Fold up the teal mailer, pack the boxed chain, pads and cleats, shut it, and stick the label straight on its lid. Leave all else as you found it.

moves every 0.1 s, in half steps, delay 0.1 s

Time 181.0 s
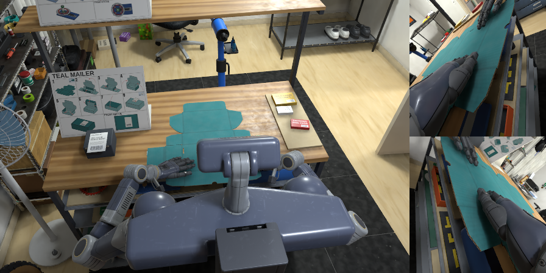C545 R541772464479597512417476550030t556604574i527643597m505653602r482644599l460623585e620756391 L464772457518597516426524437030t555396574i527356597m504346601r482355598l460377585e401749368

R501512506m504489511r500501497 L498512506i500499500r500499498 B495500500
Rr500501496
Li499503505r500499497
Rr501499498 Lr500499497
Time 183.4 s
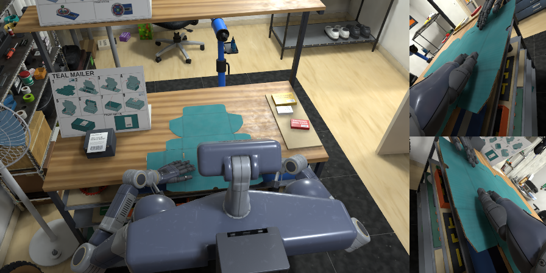C545 R542766459478597513416475549027t556604574i527643597m505648608r482645597l460623585e622755387 L465768451518597517426524437026t555396574i527357597m506354610r482352594l460377585e402749362

R525448546495496491500m499505495e530436581 L520472478503516518500m499495495e471456536
R533460568493494489500m499505495e525430587 L526480475505520522500m499493492
R540470581494494488500m500503496e513432583 L527486476505520522500m499493493
R543474587494494488500e504436578 L527488476505520522500
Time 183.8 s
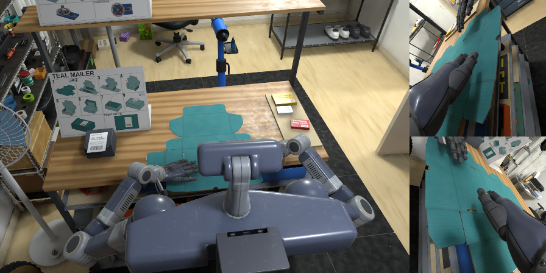C545 R548758470485598508413483547029t556604574i527643597m504652603r482645597l460623585e626745400 L469763447507598518417515447028t555396574i527357597m505349604r482352594l460377585e397743367

R544476585494494488500m500501499e496436574 L526488475505520522500
R543476584494494488500e489436571 L527488473504520524500
R541476585496496486500 L526488475505520522500
R543476587496496486500 L515494484503512513500
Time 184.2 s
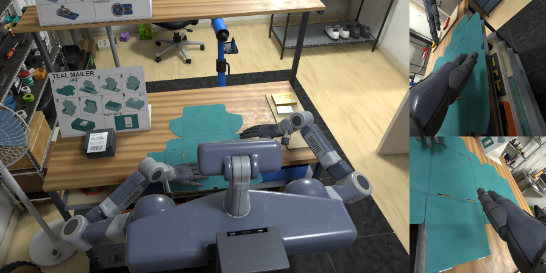C545 R558752489494600503410493543030t556604574i527643597m504654602r482645597l460623585e625732416 L474760442492597521408501460029t555396574i527357597m504347602r482352594l460377585e394735377

R544478585494494488500 L503500493502504504500
R543478584493494487500
R540478581496496486500
R527484553498498490500
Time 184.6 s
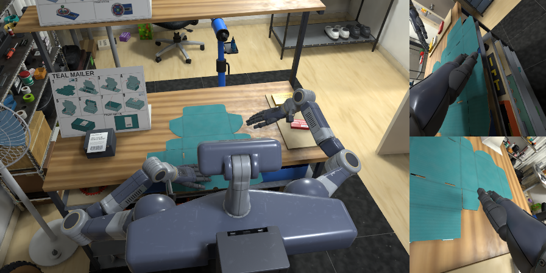C545 R568746508503600498408504539030t556604574i527643597m504654602r482645597l460623585e617719431 L475759440489597523407498464029t555396574i527357597m504347602r482352594l460377585e394732380

hold
R504502498501500498500
hold
hold
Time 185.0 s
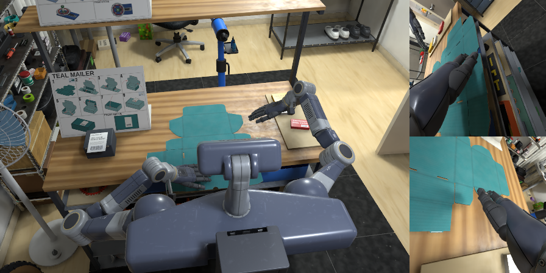C545 R570745512506600497408507538030t556604574i526643597m504654602r482645597l460623585e612714436 L475759440490597523407499464029t555396574i527357597m504347602r482352594l460377585e394732380

hold
Rt502499501i500499501
Rt517484510i499492509m500494505r500499502
Rt522456528i497483516m500481515r502491510l502497503
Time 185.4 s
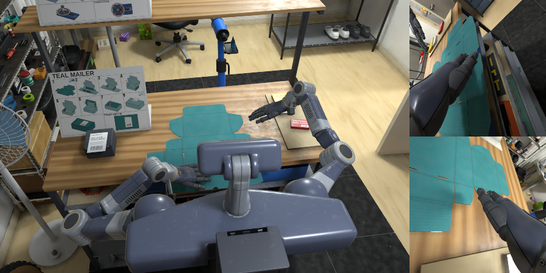C545 R570745513506600497408507538031t561601576i526641599m504652603r482645598l460623585e612714436 L475759440490597523407499464029t555396574i527357597m504347602r482352594l460377585e394732380

Rt503427543i495469523m500469518r503482515l505492509
Rt461411541i496476516m500469515r504471519l509486514
Rt441424523m500476509r503477513l509485513
Rt453456506i499490504m500483504r502484507l506490508
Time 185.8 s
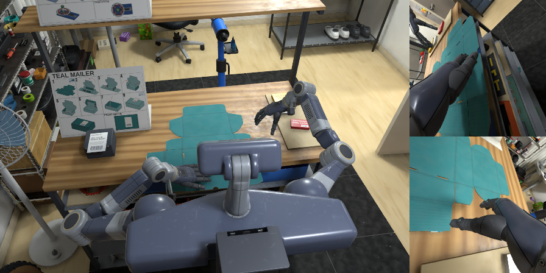C545 R570745512506600497408507538082t553520624i522614621m504619622r486621616l467612596e612714436 L475759440490597523407499464029t555396574i527357597m504347602r482352594l460377585e394732380

Rt476479497r501490504l503496503
Rt491493498l501498501
Rt496497499
Rt500509501i501504499m500509499r499510496l498506496
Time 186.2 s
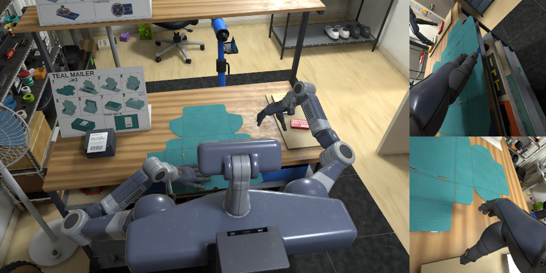C545 R570745512506600497408507538096t516488623i521606624m505606625r487608622l471604602e612714436 L475759440490597523407499464029t555396574i527357597m504347602r482352594l460377585e394732380

Rt502513502i502513494m500514496r498514494l496508495
Rt504529503i503510496m500514496r497514494l495506496
Rt503531501i502507496m500514494r497513493l496504497
Rt503535497i502507496m500514494r498513492l497503497
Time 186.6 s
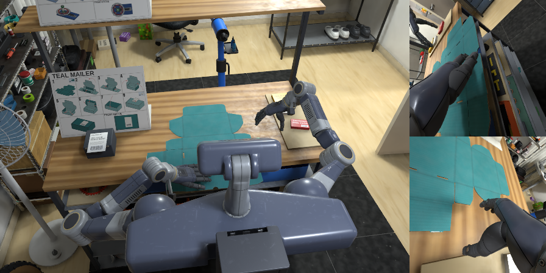C545 R570745512506600497408507538095t518509626i523617619m504621621r485622616l467611597e612714436 L475759440490597523407499464029t555396574i527357597m504347602r482352594l460377585e394732380

Rt504534492m500514493r499512491l498504496
Rt504532488i501506497m500512493r499512490l499504496
Rt504529486i500506497m500510494r499511490l498506494
Rt504526483i500505496m500507495r499508492l498506494
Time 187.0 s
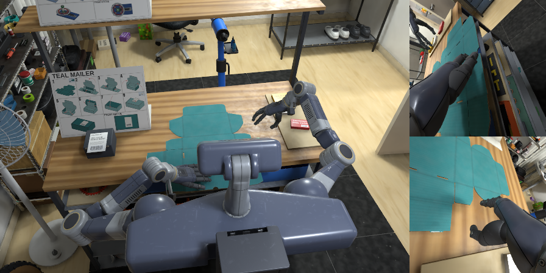C545 R570745512506600497408507538061t524555615i525623616m504640612r483640602l464617592e612714436 L475759440490597523407499464029t555396574i527357597m504347602r482352594l460377585e394732380

Rt504524481i500505496m500505497r499505495l498506494
Rt502518482i501505496m500505497r500502498l499504495
Rt498511488l499503496
Rt495505493i501505496m500504497l499503496
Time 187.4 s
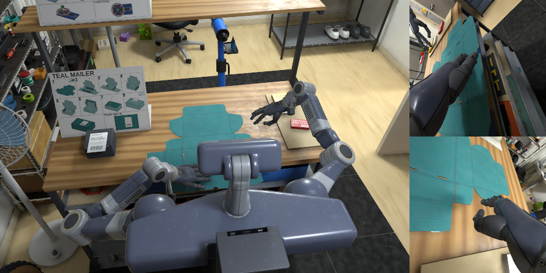C545 R570745512506600497408507538040t527580594i525624615m504647608r482645598l462622586e612714436 L475759440490597523407499464029t555396574i527357597m504347602r482352594l460377585e394732380

Rt496503496i500505496m500504497
Rt498501498i500505496m500504497l499502497
Ri500505496m500503497
Rt499499500i501505496m500503497
R501500496t499499501i501505496
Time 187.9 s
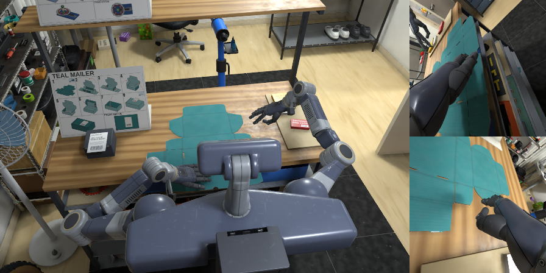C545 R570745512506600497408507538041t524582591i525626614m504651604r483645598l461624584e612714436 L475759440490597523407499464029t555396574i527357597m504347602r482352594l460377585e394732380

Rt499499502i501505496e502488501
Rt499498503i500505496
Rt499497504i500505496
R502508507t498496505i500505496 L504514498
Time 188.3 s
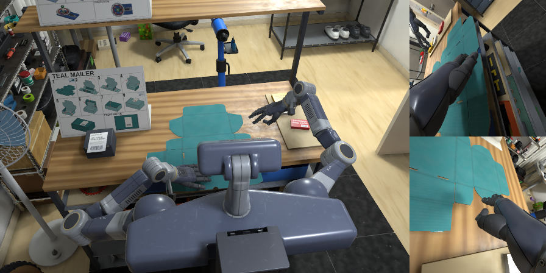C545 R570745512506600497408507538046t522580593i525629611m504653602r483645598l461624584e613713436 L475759440490597523407499464029t555396574i527357597m504347602r482352594l460377585e394732380

R504520521502500501500t498495506i501505496 L507532498499500502500
R506530531t498495506i501505496 L506538499
R506532533t499496505i501505495 L501530498
R506530533502500501500t499497504i500505495 L500522497
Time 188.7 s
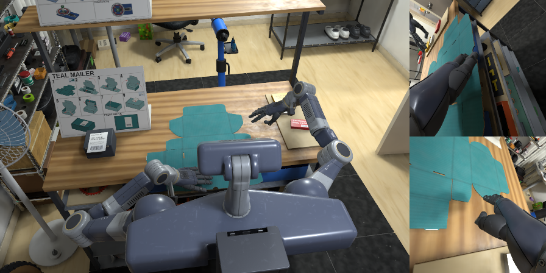C545 R572749518506600497408506539054t520575600i526635607m504653602r483645598l461624584e608714439 L477765440489597522407498464030t555396574i527357596m504346602r482352594l460377585e395736379

R503530531t499498503 L500518497i500499500m500501500
R498530524502500501500t499499502i500505495 L498518499
R492530516502500504500t499499502i501504495 L498518499m501501500
R488528508t500500502i501504495 L500518497i500501501m501501502
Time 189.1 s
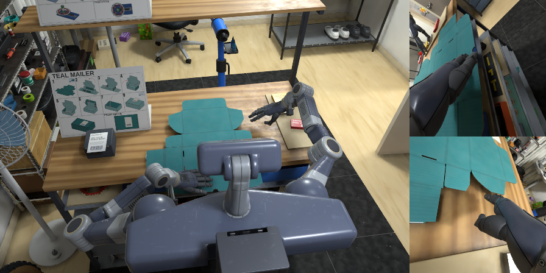C545 R572755524505600498408505538058t519572604i526638603m504653602r483645598l461624584e602714442 L476768440490597523407499464031t555396574i527356596m503345600r482352594l460377585e396737378

R485526503503500503500t500500502i501504495 L501514498m502501502
R470524499505500509500t500500502 L500510497
R448522497508500519500t500499502 Lm501504504
R430518494509500523500i500504495e505534491 Lm501504505
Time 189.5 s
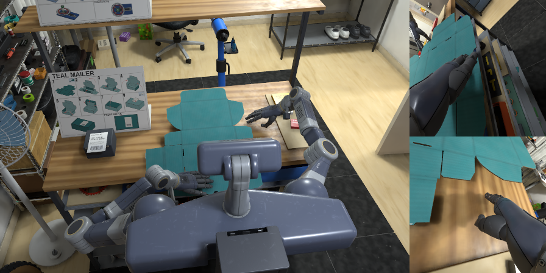C545 R566761525498600501408498538060t519572607i527641601m504653602r483645598l461625584e600721442 L476770440490597523407499464031t555396574i526357597m504344599r482352594l460377585e396738377

R418516493511500524500t501499501i500504495 Lm501505506
R414514492513500526500t501500500i500504495
R414510492511500527500i501504495 L498504499
R434506493508500519500t501501500i501504495 L500500500499500502500m500504505
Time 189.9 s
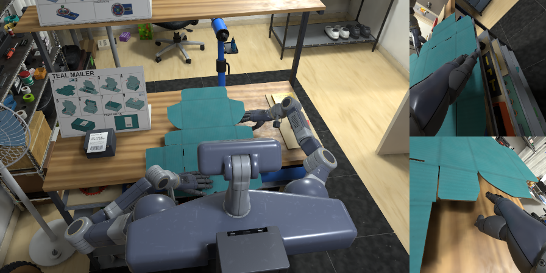C545 R550764525482598508409480538062t519571608i526642598m504653602r483645598l461625583e601728440 L476770440490597523407499464030t555396574i527357597m505346601r482352594l460377585e396738377

R467504496504500508500t501501500 L500494500
Rt500501499 L500482497
Ri500501499 L500470497m499502502
R503500497i500502496 L506466505501498496500m499499498
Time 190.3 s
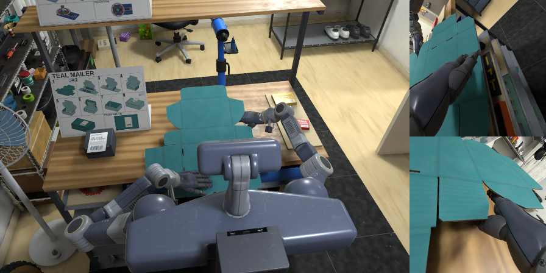C545 R540765524473596511412471537062t520572607i527646594m504653602r483645598l461625583e599733438 L476768440489597522407498464028t555396574i527357597m505349605r482352594l460377585e396737378

Rt500501499i500503494 L518470520500494487500m499497496
Ri499504494 L526484534496490479500
L535502546497488472500m500498498e518524522
Ri500503494 L540514553498486467500
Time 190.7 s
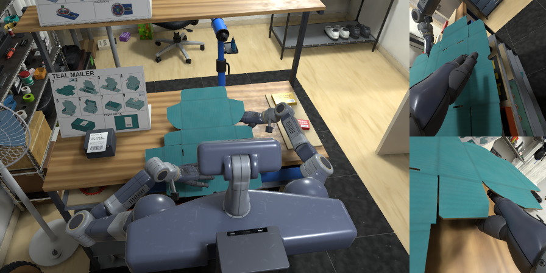C545 R540765524473596511412471537063t520573606i527649590m504653602r483645598l461625583e599733438 L481762446499598520409508459029t555396574i527357597m504347602r482352594l460377585e398739383

Rt500499501i501501498 L541516554498486467500
Ri502500500 L540518553498486467500
Ri502500500 L538522552500486469500
Ri502500500 L531528541499488476500
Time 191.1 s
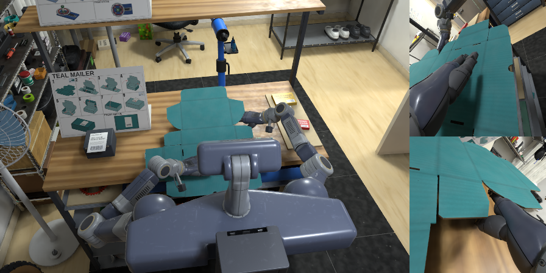C545 R540765524473596511412471537063t520573606i527649590m504653602r483645598l461625583e599733438 L490765457519596519417526451030t555396574i527357597m504346602r482352594l460377585e403747385

Ri501498502 L518534520500494487500
Ri499497504 L506538505
Ri497495506 L500538497501500498500
Ri495491511 L498540496r500501501l501501501e503506493
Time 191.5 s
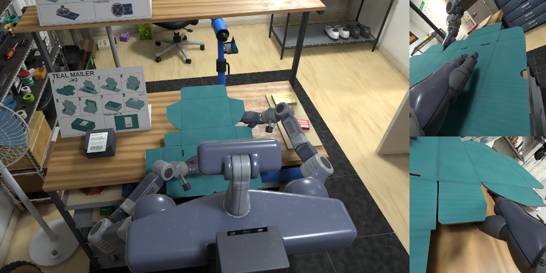C545 R540765524474596511412471537063t520573607i529647592m504653602r483645598l461625583e599733438 L495771463529593521424536446030t555396574i527357597m504346601r482352594l459376583e409754384

Ri495490510 L500546497r501502503e503502497
Ri497492508 L498542496m500504505r501504504l501503504
Ri500498501 Lm500505506r501505506
Ri505506494 Lr501506507l502504505
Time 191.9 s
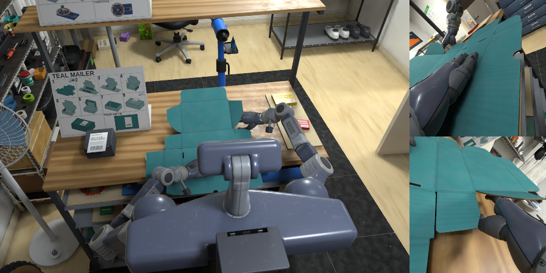C545 R541765524474596511412471537057t520573607i523635605m504653602r483645598l461625583e599733438 L495776463532592524425540447034t555396574i527353593m504342596r482350591l459374581e411757380

Ri508510490 Lm500506507r501506507l502505506
Ri509509490 Li500504505m500507508r501507508l502505506
Ri507509489 Lt499499500i500505506l502505506
Ri503507490 Li500505506m501507508r501507508l502505506
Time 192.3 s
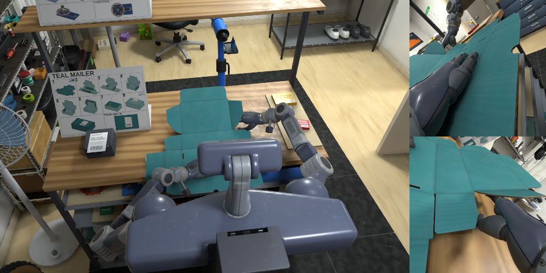C545 R541765524474596511412471537061t520573607i531643597m504653602r483645598l461625583e599733438 L495776463532592524425540447033t556396574i527354593m504343597r482352593l460376583e411757379

Ri496506492 Lt499500500i500506507r502507508l502505506
Ri490501498 Lt500501500m501507508r502508509l502505506
Ri489497504 Lt500501500i500506507m501507509r502508509
Ri490494507 Lt499500500i500506507m501508509r501508509
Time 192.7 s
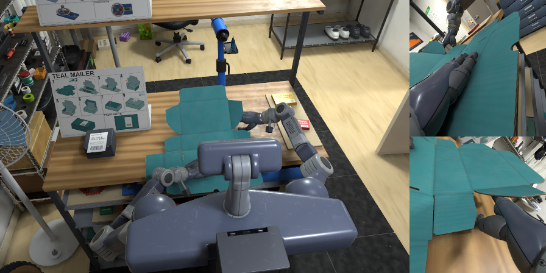C545 R541765524474596511412471537063t520573607i527649590m504653602r483645598l461625583e599733438 L495776463533591524425540447031t555396574i527355595m504345599r482354595l460377585e411757379

Ri496491510 L498522493t504501500i499507507m501508510r501508509
Ri503490511 Lt499499501i499507507m500509510r501509509
Ri509492508 Lt500500501l502503503
R502490488502494507500i510499502 Lt498499500i499507507m500507508r502508509
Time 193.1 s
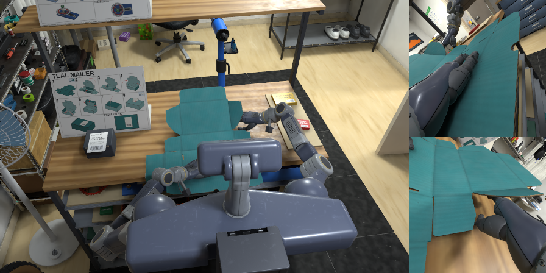C545 R540765524473596511412471537058t520573607i520639601m504653602r483645598l461625583e599733439 L495776463533591524426541447031t557397574i527356596m504345601r482355597l460378587e411757379

R501472473506482515500i511506494 Li499507508r502508509l501502502
R503460464507474511500i510509489 Ll501501501
R506456461503472500500i507508490e511470509 Lm501508508
R507456462499472489500i502507491e510454513 Lm501509509r502507508
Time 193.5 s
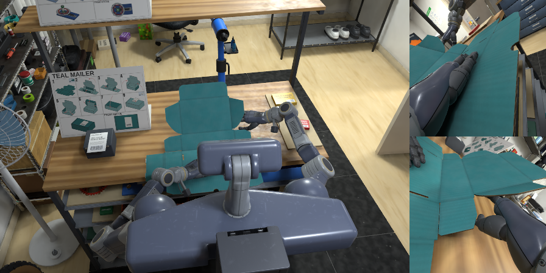C545 R541760520466593510410464526060t520573607i531641600m504653602r483645598l461625583e600734437 L495776463533591525426541447030t555396574i527356597m504346601r482355598l461379587e411758379

R508454465496474479500i494508490 Li499506507m501508508r502507507l501500501
R507458467496476473500i490505493 Lm501508508r502507507
R507464467499478473500i490502497 Lm501509508l501500500
R507470467500478474500i492499500 Li499507508m501509509l500500499
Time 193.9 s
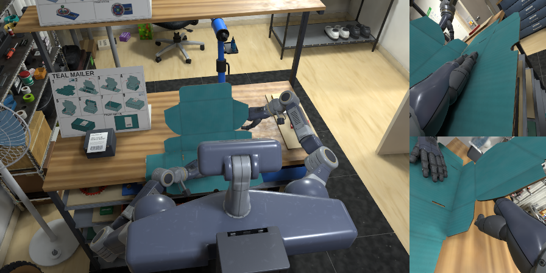C545 R544749511480598502402480507064t520573607i524649590m504653602r483645598l461625583e601722441 L495776463533591525426541447030t555396574i527356597m504346601r482355597l461378587e411758379

R504474467500478474500i498495506 Li499508508
R499476463500482472500i507492510 Li499509509m501510509r502508507
R495480455501490467500i509491511 Li499509509m501509509l499499499
R493488448502496466500i509492509e511468499 Li499507506m501509509l499499498
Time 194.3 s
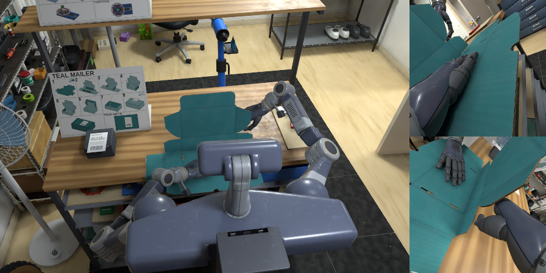C545 R545744505498600500400498494061t520573607i520644596m504653602r483645598l461625583e601716443 L495776463533591525426541447029t555396574i527357597m504347602r482356598l461379588e411758379

R493496448502500466500i510495505e514466496 Li500505505m501510510r502508508
R493510448502500466500i510500500 Li500506506l499499498
R489526450502498466500i510505494 Ll499499497
R491526464503498474500i504508490 Lr502508508l499499497
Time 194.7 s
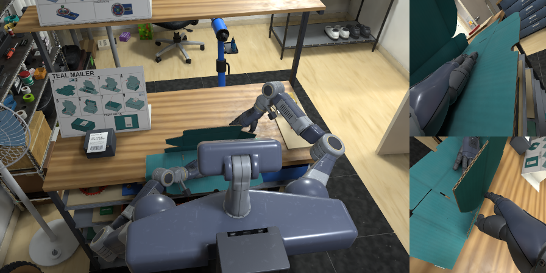C545 R545743492526597502404526493059t520573607i531639602m504653602r483645598l461625583e604710442 L495776463533591525426541447029t555396574i527357597m504347601r482356598l461379587e411757379

R495514483i497506493 Ll499498496
R503508513499498504500i492504494 Lm501511511l499497495
R506510546496494520500i491503496 Ll499497494
R510512567497494529500i491500499 Ll499496493
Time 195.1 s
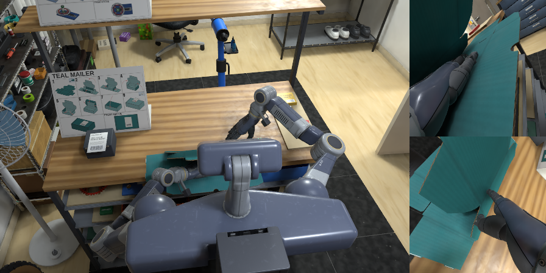C545 R544746490532595503405532493062t520573607i528647593m504653602r483645598l461625583e604710442 L495776463533591525426541447029t555396574i527357597m504347601r482356598l460378586e411757379

R517516571498496524500i496495505 Lr502508509l500498497
R527522566500496516500t499494504i502493508 Ll500499499
R533528561t499492506i506496505 Lr502508508l500499499
R544530544501506506500t500497503i510496506e485492509
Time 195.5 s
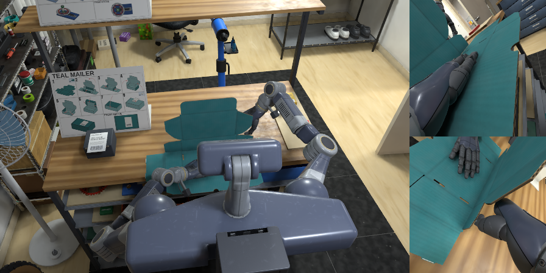C545 R548750507514599501402514489063t519570609i522643597m504653602r483645598l461625583e596713446 L495776463533591525426541447029t555396574i527356597m504346601r482355598l460377585e411758379

R553530520501514511500t500502499i508498503e522506492 Lm501511512
R562532504502520517500t500504497i507499501
R563532492500524518500t500504496i503503496 Li499506507r501507508
R550520476500518513500t501504496i499506493 Lm501510510r501507508
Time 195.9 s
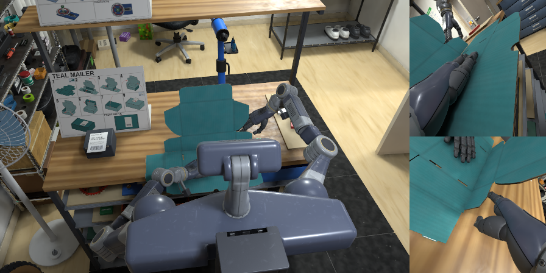C545 R560756511504600500400504501062t519570609i531641600m504653602r483645598l461625583e604719440 L495776463533591525426541447029t555396574i527357597m504346602r483356598l460375583e411758379

R528500459501508506500i493507492
R512492463t500503498i490505494 Li499506506r501507507
R502496481i490500499 Lr501508508
Rt499500500i495499501 Lm501511511r502507507
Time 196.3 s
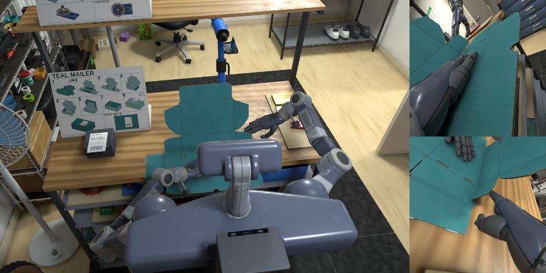C545 R566757504500600501400500507062t520574606i522648591m504653602r483645598l461625583e612723434 L495776463533591525426541447029t555396574i526356597m504346602r482355598l460375583e411758379

R498502499t500499501i503498503
Ri510496505
Ri510496505 Lm501511510
Rt499499501i510497503
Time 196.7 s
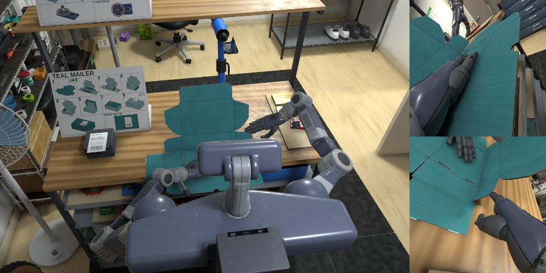C545 R566757504500600500400500507061t520573606i523645595m504653602r483645598l461625583e612723434 L495776463533591525426541447029t555396574i527357597m504346602r482355598l460375583e411758379

R499502502i509496503 Lm501511511
Ri507497502 Lm501511511
Ri501499500 Li500506506
Ri494503497
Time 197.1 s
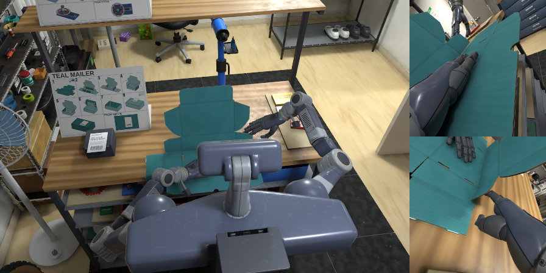C545 R565757505500600500400500507059t519572607i534640599m504653602r483645598l461625583e611723435 L495776463533591525426541447029t555396574i527356597m504346601r482355598l460375583e411758379

Ri490505496
Rt501500499i490503497 Lr501507507
Ri490502497
Rt501501499i495500499 Li500506507
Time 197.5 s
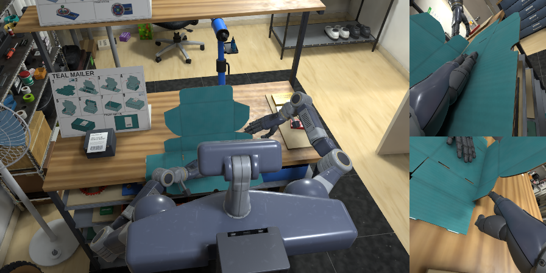C545 R565757504500600500400500507062t519572607i524645596m504653602r483645598l461625583e611723435 L495776463533591525426541447029t555396574i527357597m504346601r482355598l460375583e411758379

R499500492i503500499
R496496471i510499502e521498484
R489494453i510499502 Lm501512512r502507506
R482494446t500499501i510497505
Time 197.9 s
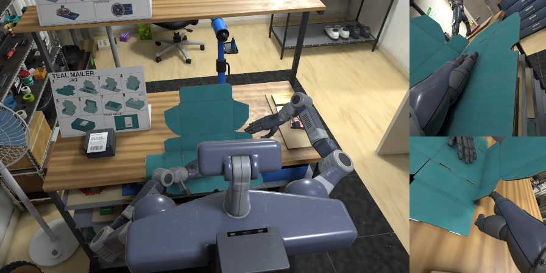C545 R565756502500600500400500507061t520573606i522644595m504653602r483645598l461625583e613723433 L495776463533591525426541447029t555396574i527356597m504346601r482355598l460375583e411758379

R476494447i510497503
R474492450i509498501 Lr501506506
R469492452i504501498 Li499506506r501505506
R464494455499502502500i496505494
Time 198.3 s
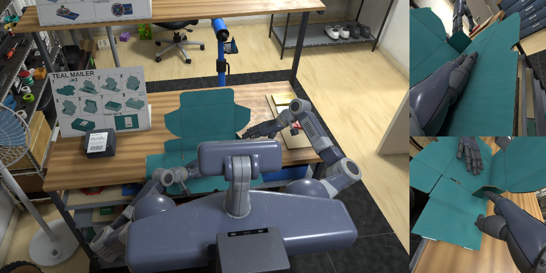C545 R561754491500600501400500507059t520572607i533640600m504653602r483645598l461625583e618727427 L495776463533591524426541447029t555396574i527356597m504346602r482356597l460375583e411758379

R459500462499506502500i493503497m502501499e508504491
R452504471500510500500i494501499m503502498e503500497 Lr502507508
R448508481500512500500m504502498 Li500507507r502507507
R447512496500514500500i498500501 Lm501513512
